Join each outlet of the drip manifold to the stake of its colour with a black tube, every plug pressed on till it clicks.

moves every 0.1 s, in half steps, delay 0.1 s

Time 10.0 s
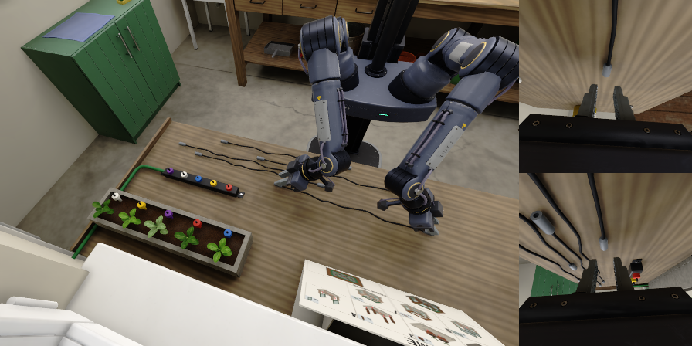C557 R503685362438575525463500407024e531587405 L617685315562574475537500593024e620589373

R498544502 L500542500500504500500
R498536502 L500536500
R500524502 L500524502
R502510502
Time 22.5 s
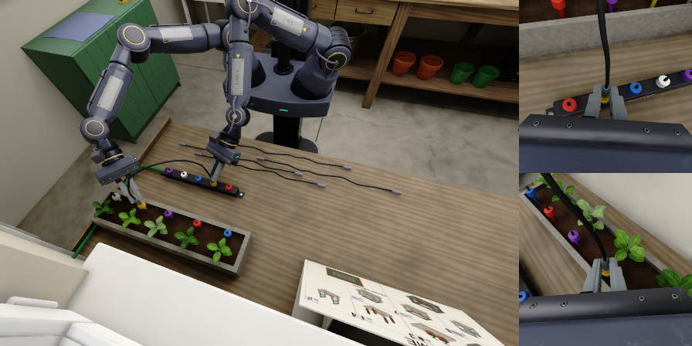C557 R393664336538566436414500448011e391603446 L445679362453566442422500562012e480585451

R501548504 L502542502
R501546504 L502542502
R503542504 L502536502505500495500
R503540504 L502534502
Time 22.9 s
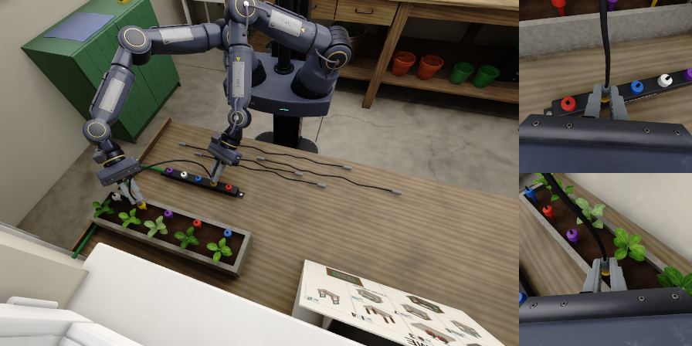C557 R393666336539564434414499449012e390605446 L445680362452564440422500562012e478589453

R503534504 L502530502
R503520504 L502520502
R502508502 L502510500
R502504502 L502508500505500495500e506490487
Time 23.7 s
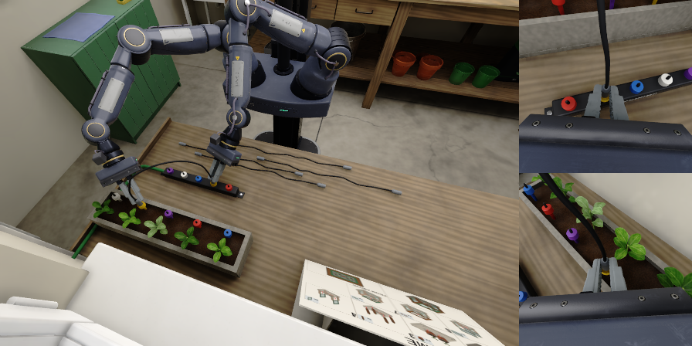C557 R393666336539566436414500448011e391603445 L445680362454567441422500562012e480586452

hold
hold
R502504502
L502504500
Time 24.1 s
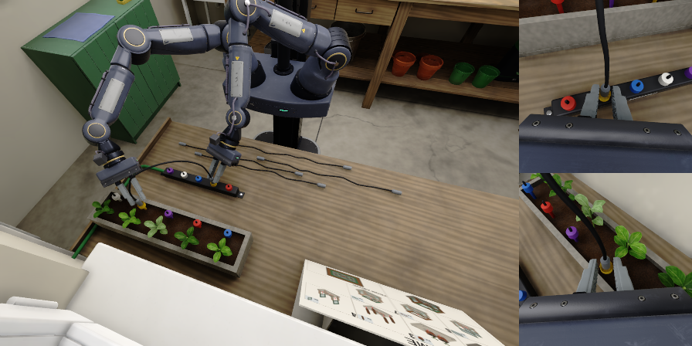C557 R393667336538567437414500448023e391603445 L444682362454567442422500562024e480586451

hold
hold
hold
hold
R499494508 L507492507
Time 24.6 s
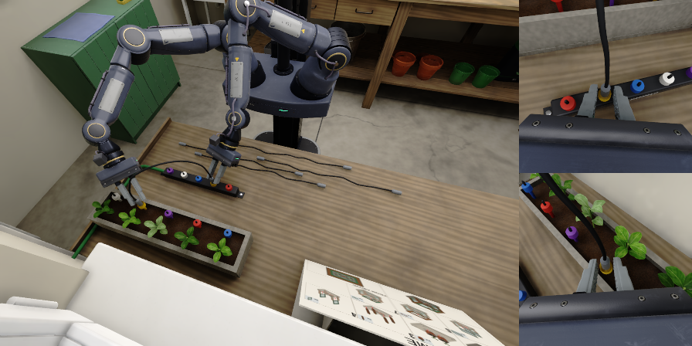C557 R393667336538567437414500448023e391603445 L445682362454567442422501562024e480586451

R495488517 L515486516
R486480528500498502500 L522476527502502498500
R480476540505496505500 L528470534503506493500
R475476550510494511500 L534466537504510485500
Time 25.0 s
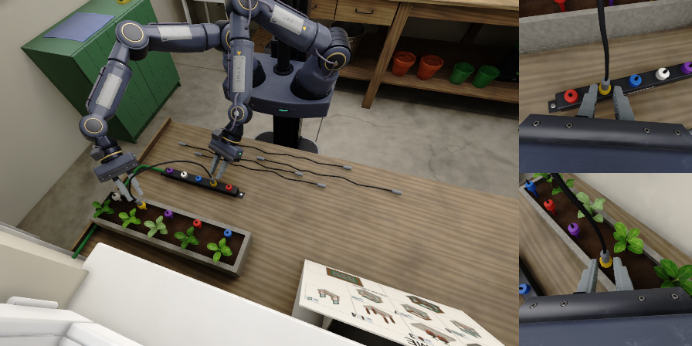C557 R390664341538569438415499447023e390599449 L448677367455569444423501564024e484580454

R469476560513494516500 L540466538505512479500
R465478564516492522500 L547472531508516472500
R464482568520488525500e507460521 L554482522511518466500
R464486566522486527500 L562492507511520466500
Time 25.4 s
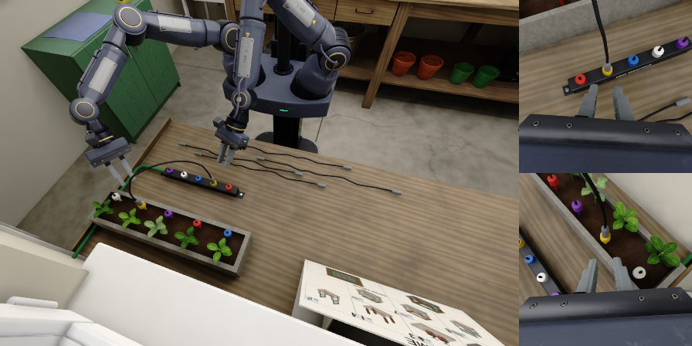C557 R382659354530580448419493442023e391590455 L458672374464580452432512572024e500562443

R464488566522488527500 L564496496509520468500
R472490565522488527500 L569500491507520467500
R481492562522488525500 L571500489509522466500
R500498555522488527500 L573504491511522466500
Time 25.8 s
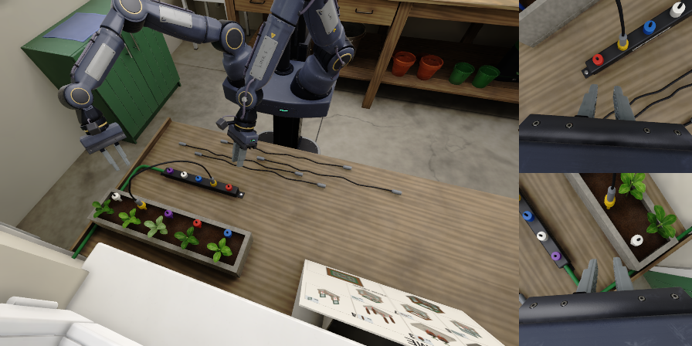C557 R376658367518592464427488433023e394581458 L471672372478590462447522582024e525556417

R520506550522488527500 L573506491511520466500
R539512542520488527500 L572506493509520466500
R549516539520488527500 L571506491509520468500
R558520535522488527500 L575506488509520466500
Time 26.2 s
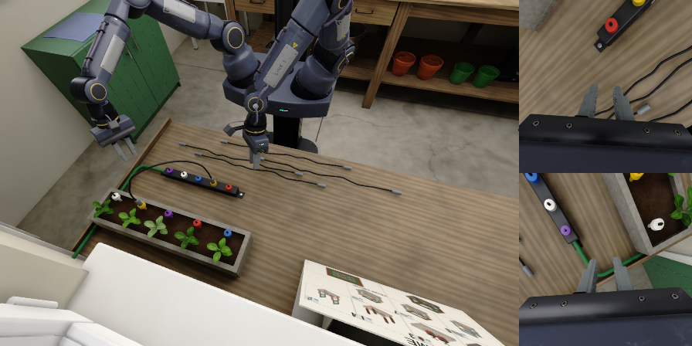C557 R382660377501598479436485425023e401572458 L486673370495595471466526590024e537557408

R560520533522488527500 L573504489509520466500
R560518535522488527500 L571504489509520466500
R560518535522488527500 L573502489509520466500
R560518533522488525500 L575502488509520466500
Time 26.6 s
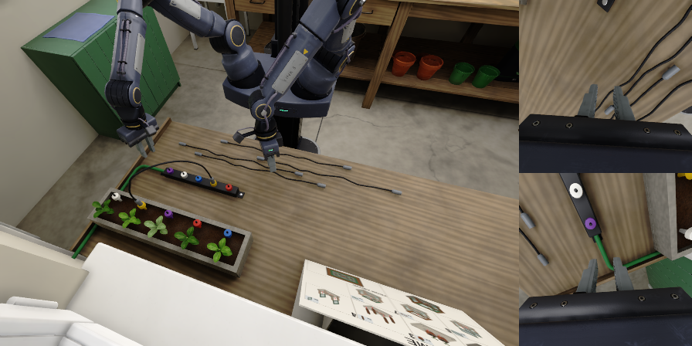C557 R394664384483598494445485417023e411565454 L502674368515596477486525596024e540559405

R560518533522488525500 L573502487509520466500
R560518535522488527500 L573502487509520466500
R558516533520490527500 L571500487509520466500
R558516533520488527500 L573500487509520466500
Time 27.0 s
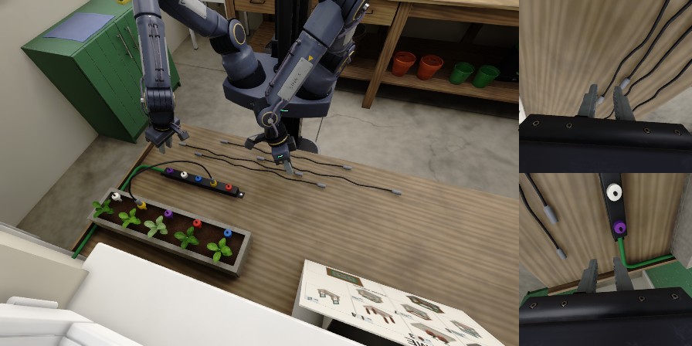C557 R406668391464593506455489411023e420563447 L516674365534592480506519598024e541561403

R560516535522488527500 L575500486509520466500
R560516535522488527500e543514449 L575498486509520466500
R556516532522490525500 L571500487507520467500
R551524528520490523500 L563508488507518469500e491520481
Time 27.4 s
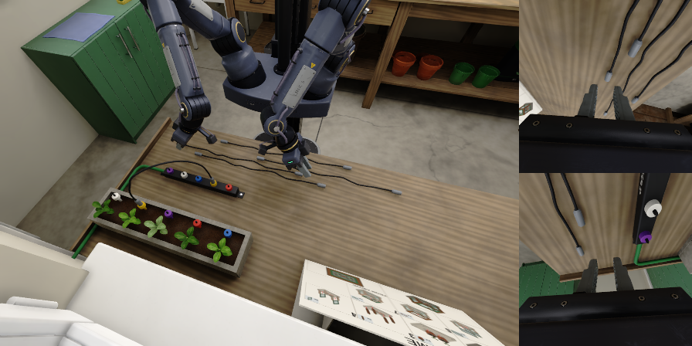C557 R418672398446583516465495407023e430565437 L532674362553582480524509597024e540563401

R542532524515492520500 L553518490506514475500
R531538519512494512500 L541526492505510481500
R520536513507496507500 L526530496502508488500
R509532507 L512530498501504494500
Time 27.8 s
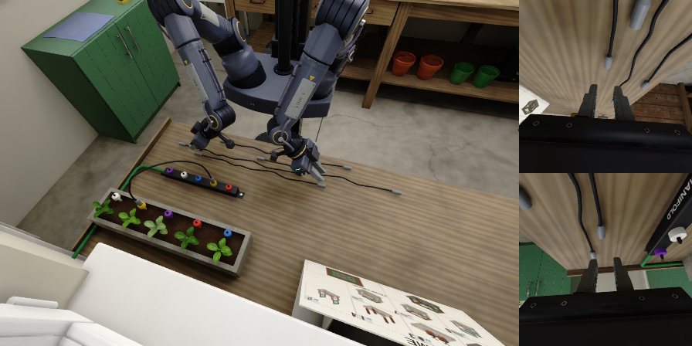C557 R424678401437575520469500405023e436570430 L540678360562575478532501595024e538567397

R505522503 L504524501
R500512502500500500500 L502512502500500500500
L500504502
hold
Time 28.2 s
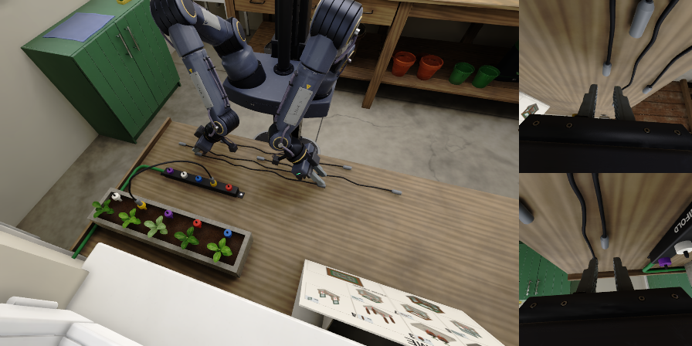C557 R425682402436574520470500405023e438573426 L541683360563574478533500594024e535570395

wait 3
L498498502
R498500500
hold
hold
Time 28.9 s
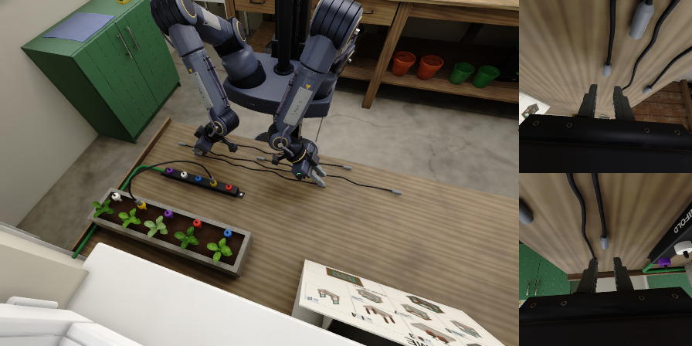C557 R424682401436574520470500405023e438573426 L541683360563575478533500594024e535570395

hold
R500512502500502500500 L500510502
R500526502500504500500 L500524500
R500538502500504500500 L500538500
R500542502500504500500 L500542502500502500500
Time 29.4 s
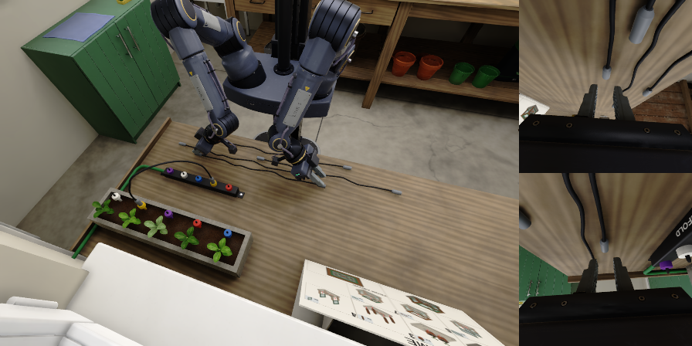C557 R424685401437574521469500405023e438575424 L541685360563574478533500594024e534572394

R500536502 L500534502
R500524502 L500522502
L500510502
R500502502 L500504502
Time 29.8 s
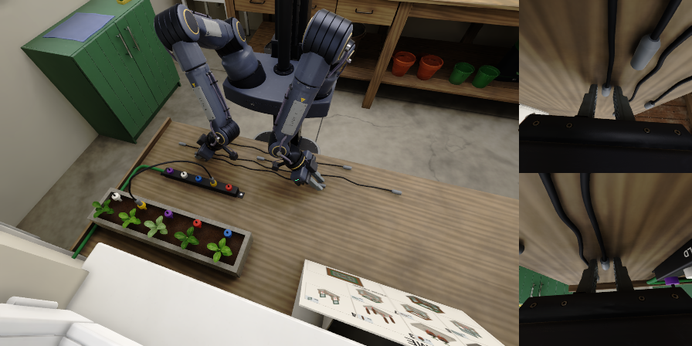C557 R424693401437574522467500406023e439581420 L541693360563574478534500594024e531577391

hold
L500502502500500500500
R500502502500500500477 L500502502500500500476
hold
hold
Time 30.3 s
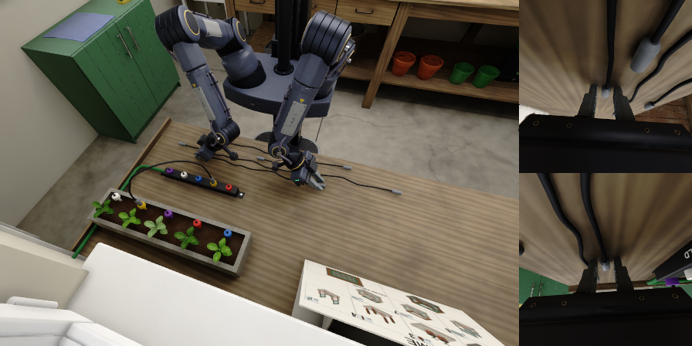C557 R424693401437574522467500406023e439581420 L541693360563574477534500594024e531578391

hold
hold
hold
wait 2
R500492502 L500492502
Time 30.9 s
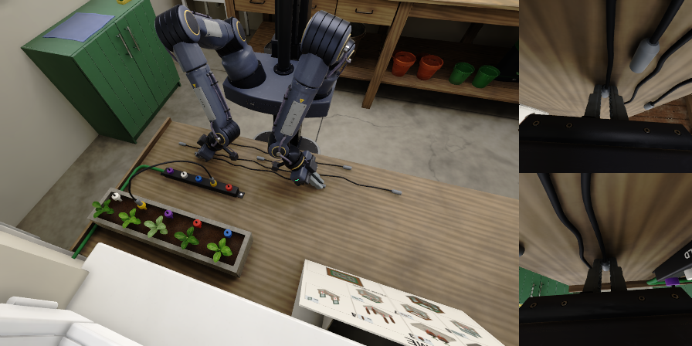C557 R424693401437574522467500406011e439581420 L541692360563574477534500594011e531578391

R502480500498502498500 L496480503500500502500
R501460496495504495500 L486462504499498506500
R499444492493504493500 L475448508498494510500
R489434483488506488500 L455442511497490517500
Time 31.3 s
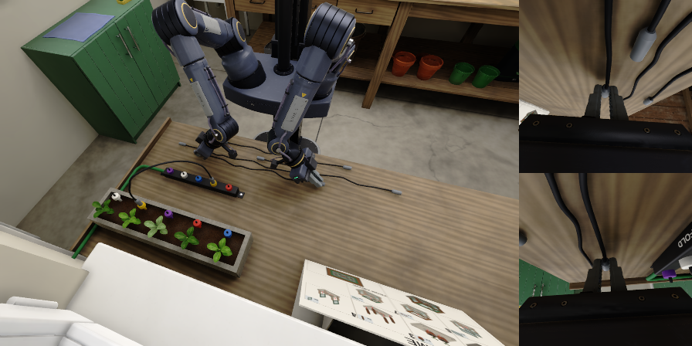C557 R424686400440577521465499406011e437575425 L538686361561576478532502595011e534572394

R480430473483510484500 L437440514497488521500
R466432463479512479500 L419446515496486527500
R455436456476514477500 L405454517495484531500
R450438453476514475500 L398458518493482533500
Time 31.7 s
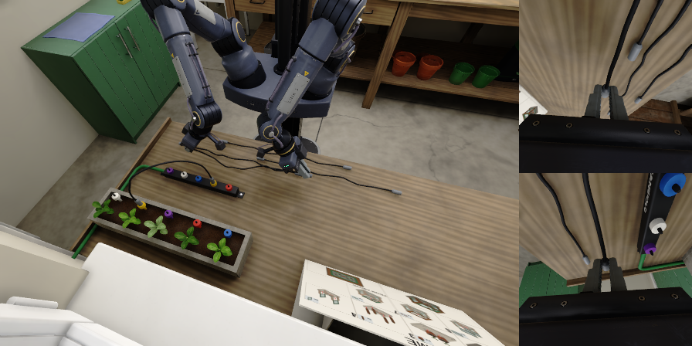C557 R419673394451586515458492410011e431568434 L525676363550584480523509597011e537566399

R452440453476514475500 L398458518493482533500
R452436451474514476500 L395456516493482535500
R450436453474514476500 L396458518495482535500
R450436453474514476500 L398458518495484535500
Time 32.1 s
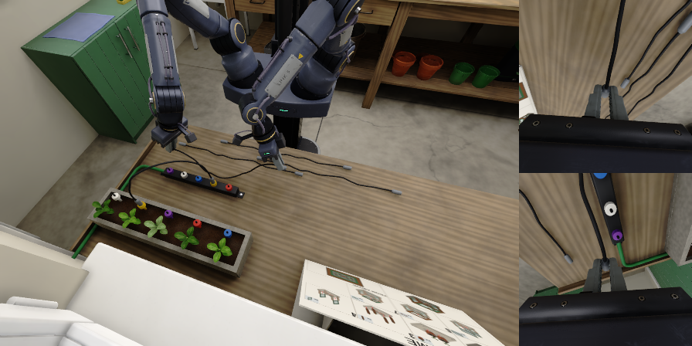C557 R408659382470595502446485417011e420562448 L500666366528594481505518598011e537561404

R452438451476516475500 L397456516493484535500
R452438451476516475500 L397458516493482535500
R452444451476514477500 L395462516493482535500
R450452451476512477500 L397468516493482535500
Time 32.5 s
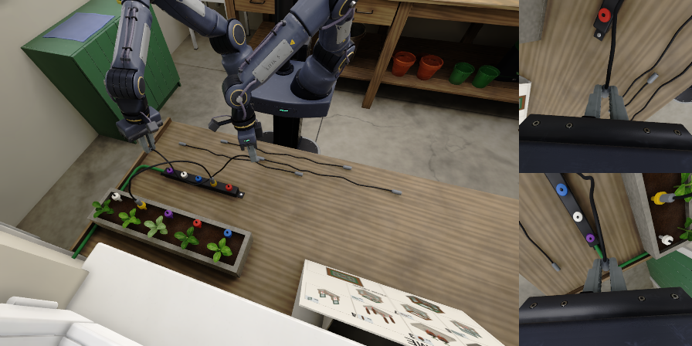C557 R397646372487598488434483427011e414564453 L478658369506597478487522597011e535559408

R450462451476512477500 L398472518493482533500
R450468451477512479500 L394478521495482535500
R452474453479512479500 L394482521495484535500e466508505
R450478453479512479500 L398484518493484535500e465510508
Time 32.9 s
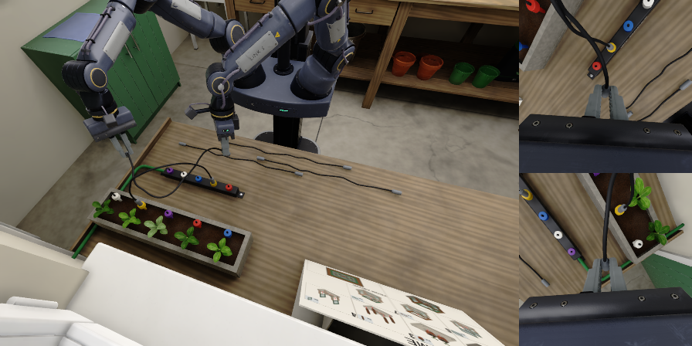C557 R387640361502596473425483436011e407570451 L455653372486595474469521593011e529559410

R450480451479512481500 L396484518493484535500
R450478451479514481500 L396484518493482535500
R452480455479514479500 L402488517493482533500
R457494458476514477500 L409500514493482533500
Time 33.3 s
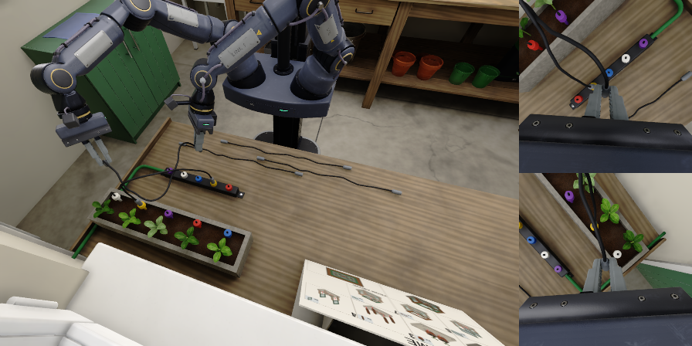C557 R376636350513590459417487446011e402581446 L433650376467588466453516587011e519561414

R464514467477512479500 L424514506493484533500
R478534475477514479500 L443538497493484533500
R486552486476514477500 L460558492493484531500
R493568495476514477500 L474574490494486527500
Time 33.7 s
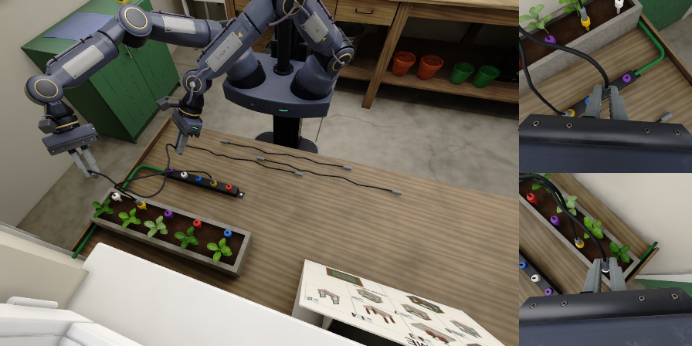C557 R370643345522579443411493456011e395590447 L419658375452577457440507580011e505565424

R498576498479512479500e457550535 L486578488496488525500
R502570500483510484500 L494572489497490519500
R502556502488508490500 L496552490496494515500
R504534501493504495500 L501534494497496509500
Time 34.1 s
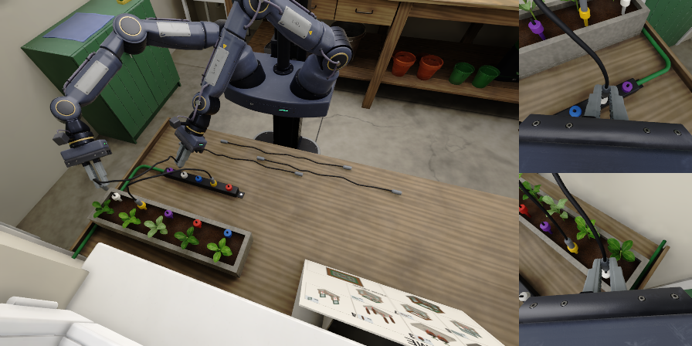C557 R369657344526568432407499463011e388599453 L416672373445568452435501576011e486577443

R504520501 L504520497
L502508500
R502502502500500500500 L502502500
R502498502
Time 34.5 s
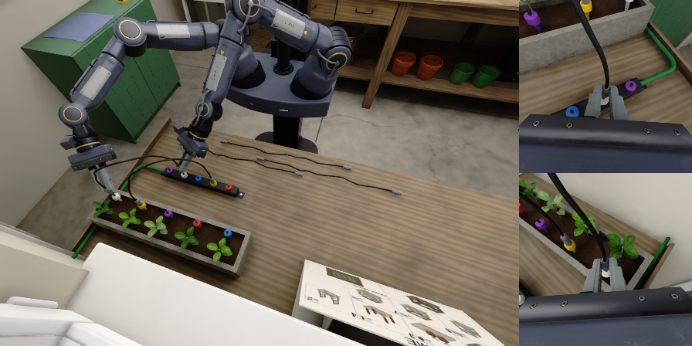C557 R369660344527567431407500464011e387601453 L416675372445567451434500575011e483581447

hold
hold
hold
L504498501
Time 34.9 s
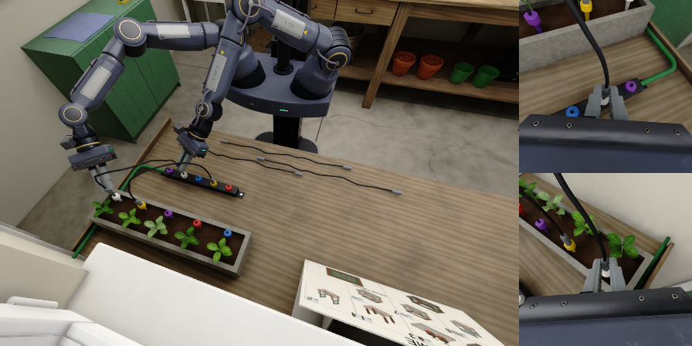C557 R369660344527567431407500464011e387601453 L416675372445567451434500575011e483581446

R504496501 L506498501
hold
hold
hold
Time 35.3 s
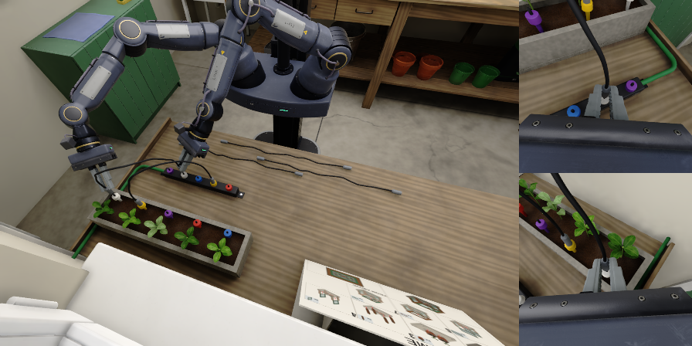C557 R370660344527567431407500464011e387601453 L417675372445567451434500575011e483581447

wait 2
R502500502 L502502502
R502504502 L502506502
R502510500 L502512502
R502514500 L502514502
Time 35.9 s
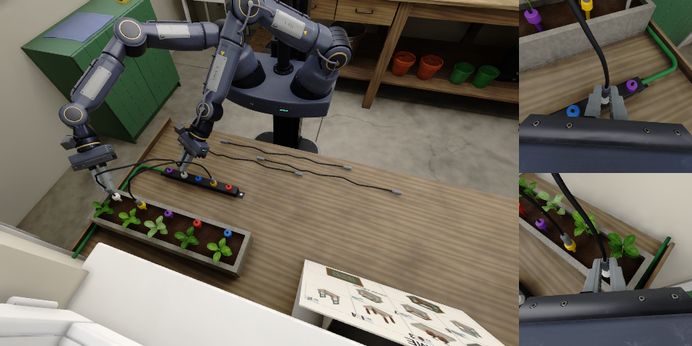C557 R369661344527567431407500464011e387601453 L417676372445567451434500575011e482582447

R502514502500498500500 L502516502
R502512502 L502512502
R504506501 L504508501
L504508501500500500500
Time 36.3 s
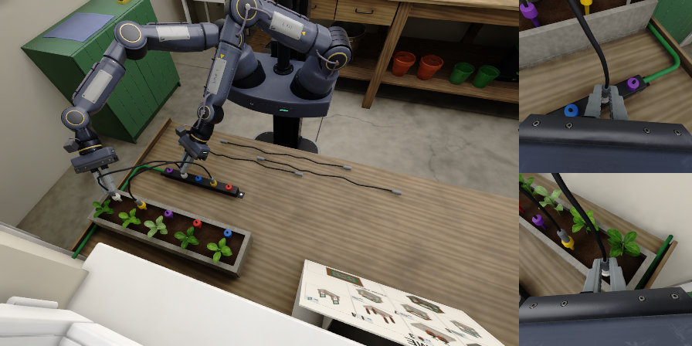C557 R369664344527567431407500463011e387603453 L416678372444567451434500575011e481585449

hold
hold
R502514502 L504518501
R503526504 L504528501
